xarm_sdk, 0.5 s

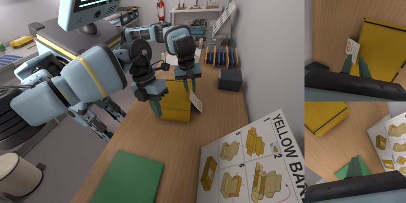R 524 -248 184, 29 -11 -95, 90 -31 31, 0. L 604 -2 117, 21 2 -98, -98 -7 -21, 22. Base. Camera 645 -554 533, -31 68 -67, 94 33 -9
right.set_servo_cartesian([524.0, -248.2, 183.6, 162.0, 0.6, 70.9])
right.set_gripper_position(0)
left.set_servo_cartesian([604.0, -2.1, 117.2, -167.9, 0.1, -85.6])
left.set_gripper_position(170)
base.move(0.0, 0.0, 0.0)

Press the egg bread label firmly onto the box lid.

right.set_servo_cartesian([523.9, -247.7, 183.6, 162.0, 0.5, 70.9])
left.set_servo_cartesian([607.1, -4.6, 98.5, -171.4, -0.2, -85.6])
base.move(-0.1, 0.1, 0.0)
